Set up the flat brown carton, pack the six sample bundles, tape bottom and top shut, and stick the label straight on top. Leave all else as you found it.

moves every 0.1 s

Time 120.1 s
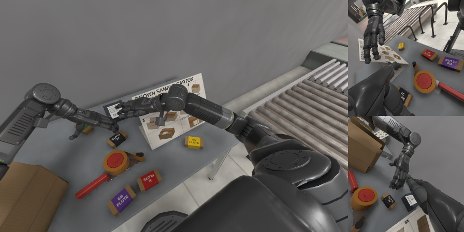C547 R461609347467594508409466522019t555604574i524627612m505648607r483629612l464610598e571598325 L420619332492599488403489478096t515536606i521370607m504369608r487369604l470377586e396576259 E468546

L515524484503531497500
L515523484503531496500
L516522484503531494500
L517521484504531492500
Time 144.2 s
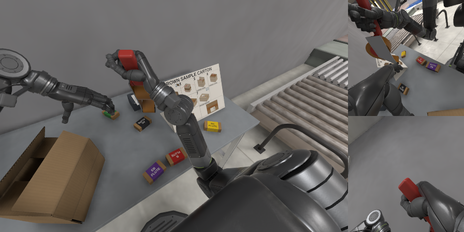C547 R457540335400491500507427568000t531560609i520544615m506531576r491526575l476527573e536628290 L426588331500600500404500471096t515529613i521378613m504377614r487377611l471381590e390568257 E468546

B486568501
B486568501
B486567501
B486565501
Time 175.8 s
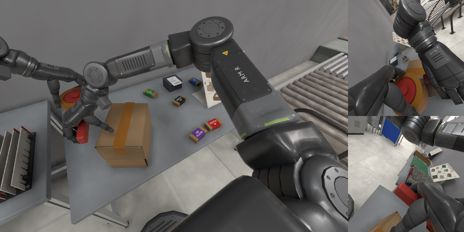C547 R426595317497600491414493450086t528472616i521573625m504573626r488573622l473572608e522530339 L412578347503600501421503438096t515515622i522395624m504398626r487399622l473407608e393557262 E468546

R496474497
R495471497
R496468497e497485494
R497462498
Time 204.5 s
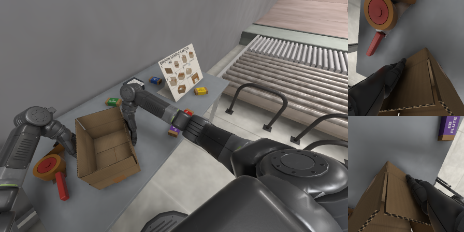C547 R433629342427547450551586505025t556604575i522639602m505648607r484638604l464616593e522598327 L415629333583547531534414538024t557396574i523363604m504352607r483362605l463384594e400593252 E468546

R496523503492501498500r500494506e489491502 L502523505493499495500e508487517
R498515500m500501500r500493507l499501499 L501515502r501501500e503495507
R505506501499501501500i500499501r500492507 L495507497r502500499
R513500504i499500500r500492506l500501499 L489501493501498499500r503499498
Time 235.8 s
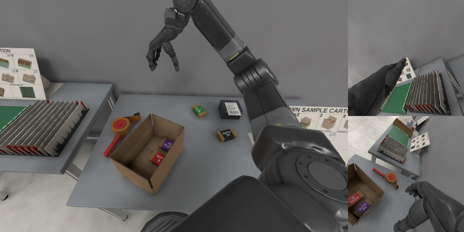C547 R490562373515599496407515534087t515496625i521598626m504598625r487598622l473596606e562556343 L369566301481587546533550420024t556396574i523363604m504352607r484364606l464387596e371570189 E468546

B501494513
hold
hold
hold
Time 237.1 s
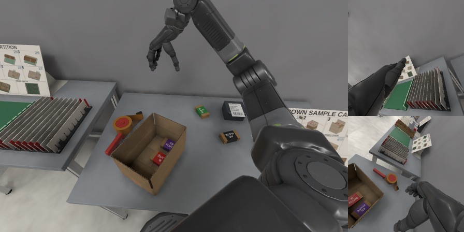C547 R490562373515599496407515534087t515496625i521598626m504598625r487598622l473596606e562556343 L369566301481587546533550420024t556396574i523363604m504352607r484364606l464387596e372571189 E468546

R500521500e495527503 L500521500e500525503
R500527499e496531503 L500527499e500528502
R501527499e497531503 L500527499e500528501
R501522499e497527503 L500522500500500500500e499525502
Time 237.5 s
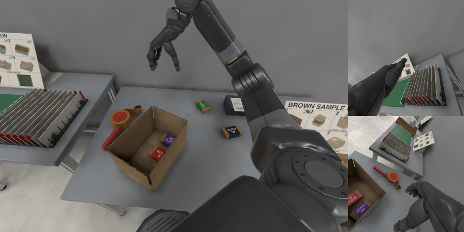C548 R491564371515599496407516534087t515496625i521598626m504598625r487598622l473596606e562560342 L370567299481587546533550420024t556396574i523363604m504352607r484364606l464387596e374573187 E468546

R501519500499500500500e496523504 L501519500e498522503
R501520500e497524504 L501520499e498523503
R501522500e497526504 L501521499e498524502
R500521499e497526504 L501521500e498523502
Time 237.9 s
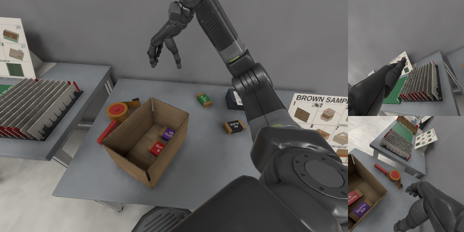C549 R494563368515599495407516534087t515496625i521598626m504598625r487598622l473596606e563560340 L372567295481587546533550420024t556396574i523363604m504352607r484364606l464387596e375572185 E468546

R500519499e497525505 L501519499e498522502
R501520499e497525505 L501520499e497523502
R501519499e497525506 L500519499e497523503
R501520499e497526506 L500520499e497524503
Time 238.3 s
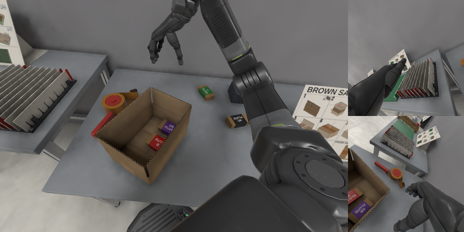C551 R496562364515599495407516534087t515496625i521598626m504598625r487598622l473596606e565561338 L375565291481587546533550420024t556396574i523363604m504352607r484364606l464387596e376572182 E468546

R501518499e496526506 L501518499e497523503
R502514499501500500500e496523506 L502514498e496521504
R502508498e495518507 L502507498e496517505
R502502498e496509504 L502502498e497510504
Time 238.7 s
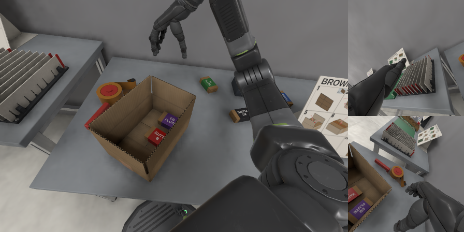C553 R500558359515599496407516534087t515496625i521598626m504598625r487598622l473596606e566561336 L378562287481587546533550420024t556396574i523363604m504352608r484364606l464387596e377572179 E468546

R501498498
hold
hold
hold
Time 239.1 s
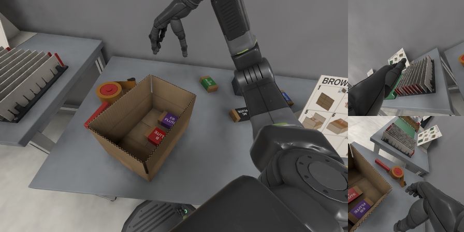C553 R500557359515599496407516534087t515496625i521598626m504598625r487598622l473596606e566561337 L378561287481587546533550420024t556396574i523363604m504352607r484364606l464387596e377572179 E468546

R515513511500495500500e522499494 L500500500
R531525521500490500500e542497488
R540530526500486500500e540500487
R539530526500484500500
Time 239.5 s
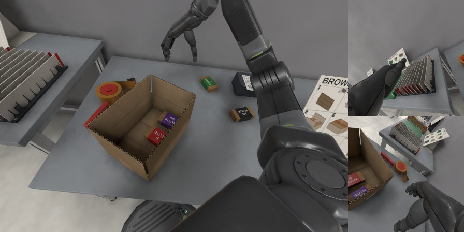C553 R510565366516599498404516522087t515496625i521598626m504598625r487598622l473596606e578561333 L378561287481587546533550420024t556396574i523363604m504352607r484364606l464387596e377572179 E468546

R537530526500483499500
R537530526500482499500
R537529526500482499500
R537528525500482499500
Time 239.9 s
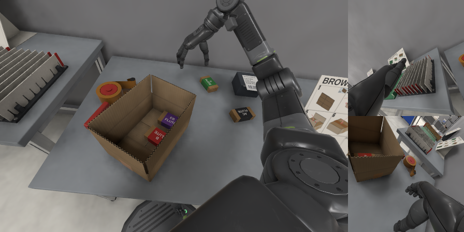C553 R526578378517599502401517497087t515496625i521598626m504598625r487598622l473596606e584563330 L378561287481587546533550420024t556396574i523363604m504352607r484364606l464387596e377572179 E468546

R537529525500482499500
R537530525500482499500
R537529525500482498500
R536528525500483498500
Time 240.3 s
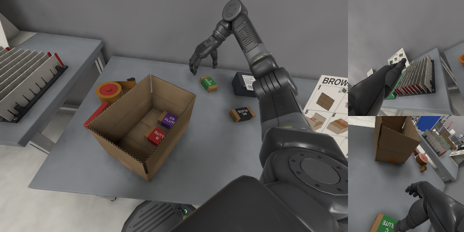C553 R544593390517598505407518468087t515496625i521598626m504598625r487598622l473596606e582564330 L378561287481587546533550420024t556396574i523363604m504352607r484364606l464387596e377572179 E468546

R536528525501487499500
R534526524501492499500
R522516515501496499500
hold
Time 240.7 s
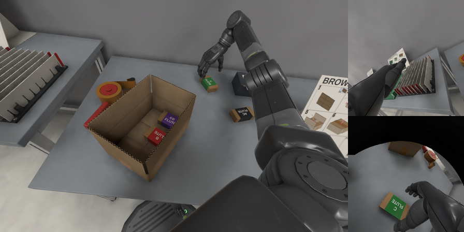C553 R555603399517598507411518458087t515496625i521598626m504598625r487598622l473596606e574561334 L378561287481587546533550420024t556396574i523363604m504352607r484364606l464387596e377572179 E468546

hold
hold
hold
R500499499
R502505498t500504500i500495500m500495500r500495500l500494502
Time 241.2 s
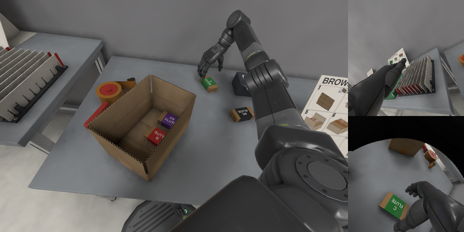C553 R555602399517598508411519458087t515496625i521598626m504598625r487598622l473596606e574561334 L378561287481587546533550420024t556396574i523363604m504352607r484364606l464387596e377572179 E468546

R505516495500501500500t500510500i500490500m500489500r500490500l500489503
R506524494t500510500i500489500m500488500r500489500l500487502
R504525496500501500500t500510500i500489500m500488500r500489500l499490500
R502523498t500509500i500489500m500488500r500488500
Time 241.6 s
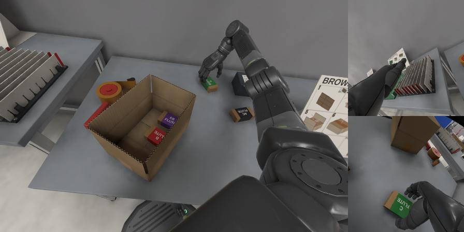C553 R557611397518598507411519459064t515506625i521586626m504585626r487587622l473581610e577565332 L378561287481587546533550420024t556396574i523363604m504352607r484364606l464387596e377572179 E468546

R500522499t500509500i500489500m500488500r500488500l499493499
R500517499t500509500i500488500m500488500r500488500l500497500
R500508498t500499500i500499500m500499500r500494500l500498500
Rt501516498i500495499m500498499r500498499
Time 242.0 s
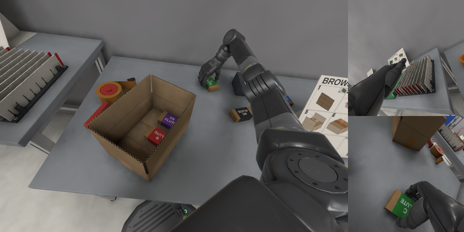C553 R557618397517598508411519459053t515507625i521576626m504576626r487574622l473575609e576568332 L378561287481587546533550420024t556396574i523363604m504352607r484364606l464387596e377572179 E468546

Rt502533494i499489497m500496498r500497499
Rt503544489i499482496m500491497r500496499
Rt503541490i499481496m500490497
Rt503542488i500477495m500486497r501495499l500496500
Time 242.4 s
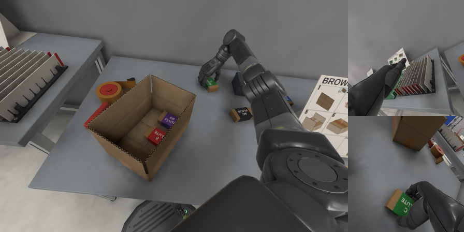C553 R557618397517598508411519459051t516511624i521578625m504577625r487576622l473575609e576568332 L378561287481587546533550420024t556396574i523363604m504352607r484364606l464387596e377572179 E468546

Rt502542488
Rl500497500
hold
hold
R501486500
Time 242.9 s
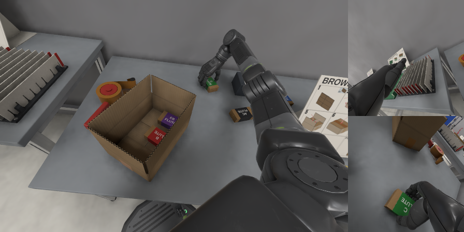C553 R557618397517598507411519459050t516512624i521578625m504577626r488576621l472573609e576568332 L378561287481587546533550420024t556396574i523363604m504352607r484364606l464387596e377572179 E468546

R500472498 L500498499
R494463492501502500500e515490496 L500493499
R487463483500504500500e522495491 L500488498
R480465474500507499500 L501483498
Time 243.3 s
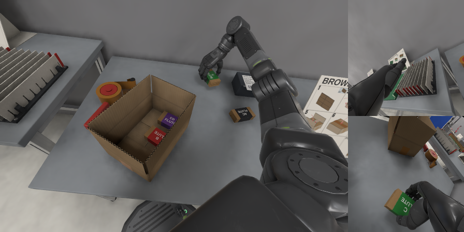C553 R553603393518598507409519463050t516512624i521578625m504577626r488576621l472573609e582565330 L378558287481587546533550420024t556396574i523363604m504352607r484364606l464387596e377571180 E468546

R475468468499509499500t500541488m501486496 L501480499
R472466466499511499500 L500477499
R472466465499512499500 L499478499
R472465465499513499500 L500479499
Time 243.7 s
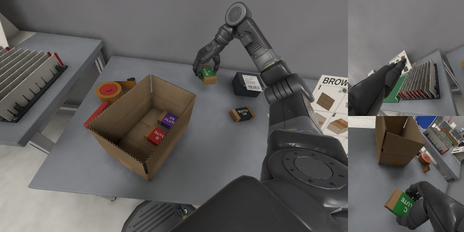C553 R542590378521598504405522478050t516512624i521578625m504577626r488576621l473573609e591565325 L378549287481587546533550420024t556396574i523363604m504352607r484364606l464387596e375569186 E468546

R473465466498513499500 L500480499
R473465467498512499500 L500480499
R473466467499512499500 L500479499
R472466467499512499500e496490504 L500479499
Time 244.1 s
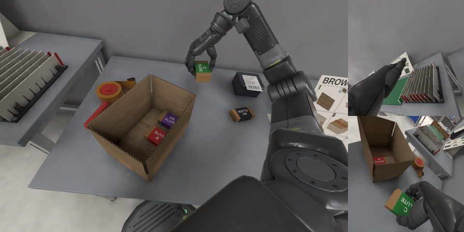C553 R530575364524597498403523495050t516512624i521578625m504577626r488576621l473573609e591563325 L378540287481587546533550420024t556396574i523363604m504352607r484364606l464387596e374566192 E468546

R472466466499513499500e496483505 L500478498
R473467466499513499500e492483507 L500477498
R472469465499514499500e490482508 L500476499
R471471464499515499500t499541488l501498500e487479509 L501474500
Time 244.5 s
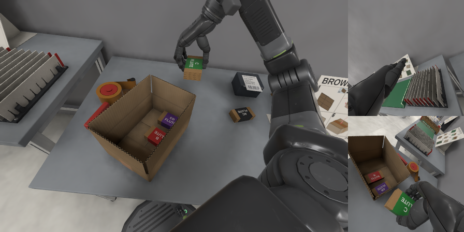C553 R518562350525597493404526514050t516512624i521578625m504577626r488576621l473573609e588556329 L378531287481587546533549420024t556396574i523363604m504352607r484364606l464387596e373561198 E468546

R471475464499516498500e486477509 L501471499
R469484461499516498500e485478508 L501464498
R470493462499514499500e483485508 L500462498
R481498476499508500500e489492505 L501473499
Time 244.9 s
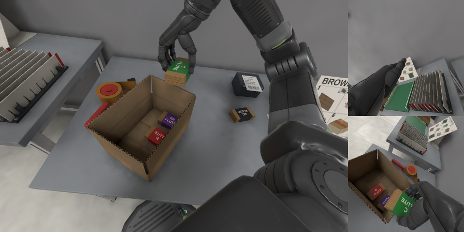C553 R506557334525596487410528533050t515512624i521577625m504577626r488576621l473573609e582547332 L378517287482587546533550420024t556396574i523363604m504352607r484364606l464387596e372553206 E468546

R494500491499503500500
L501498500
hold
hold
